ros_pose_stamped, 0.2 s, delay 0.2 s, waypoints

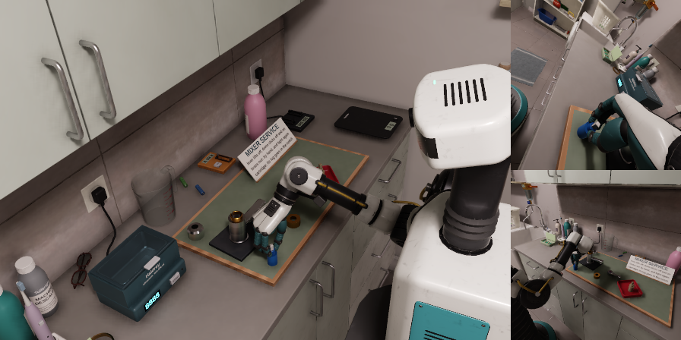R 444 -285 66, 2 5 -100, 43 90 6, 9, tips 16 35 124, 24 60 126, 5 57 125, -10 41 57, -22 41 51. Base. Camera -9 564 1022, 40 -71 -59, -89 -45 -7
pose: {position: {x: 0.4436, y: -0.2854, z: 0.0656}, orientation: {x: 0.222, y: 0.975, z: 0.028, w: 0.005}}
gripper: {position: 0.0090}
thumb: {thumb_x: 0.0155, thumb_y: 0.0347, thumb_z: 0.1242}
index: {index_x: 0.0237, index_y: 0.0604, index_z: 0.1256}
middle: {middle_x: 0.0054, middle_y: 0.0569, middle_z: 0.1245}
ring: {ring_x: -0.0099, ring_y: 0.0412, ring_z: 0.0570}
little: {little_x: -0.0216, little_y: 0.0411, little_z: 0.0515}
base: {forward: 0.0000, left: 0.0000, turn_left: 0.000}

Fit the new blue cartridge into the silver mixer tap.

pose: {position: {x: 0.4435, y: -0.2855, z: 0.0651}, orientation: {x: 0.216, y: 0.976, z: 0.029, w: 0.004}}
gripper: {position: 0.0280}
thumb: {thumb_x: 0.0156, thumb_y: 0.0229, thumb_z: 0.1243}
index: {index_x: 0.0239, index_y: 0.0714, index_z: 0.1259}
middle: {middle_x: 0.0061, middle_y: 0.0701, middle_z: 0.1247}
ring: {ring_x: -0.0095, ring_y: 0.0409, ring_z: 0.0599}
little: {little_x: -0.0217, little_y: 0.0401, little_z: 0.0543}
base: {forward: 0.0001, left: 0.0001, turn_left: 0.000}
